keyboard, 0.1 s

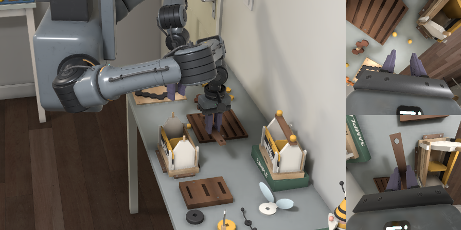R 150 1037 1563, 1 100 0, -94 1 -34, 19. L 32 1012 1739, 0 100 0, -72 0 -69, 40. Base. Camera 1165, 1 53 85, 100 -2 0

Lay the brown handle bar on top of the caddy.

R> a24 r11 s1 e1 x19 L> d3 r5 w5
